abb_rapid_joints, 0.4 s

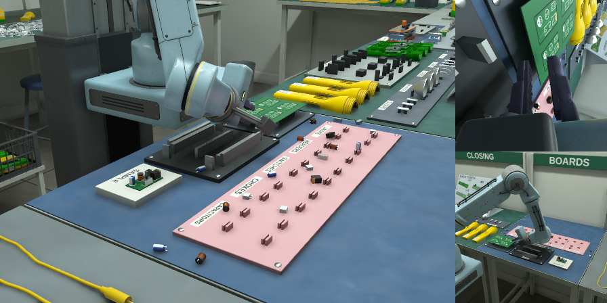R joints 53 51 11 112 11 81 87, 398 -165 29, 0 87 -50, 0 50 87, 16. Torso joints 487. Base. Camera 839 -913 319, -50 78 -38, 84 54 0
MoveAbsJ [52.7,51.1,11.1,111.5,10.9,81.2,86.9], vmax, fine, tool0;
g_MoveTo 16.0;
Set_torso [487.3];
Set_base [0.0,0.0,0.0];

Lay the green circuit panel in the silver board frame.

MoveAbsJ [51.3,51.8,11.1,113.5,13.7,78.0,86.6], vmax, fine, tool0;
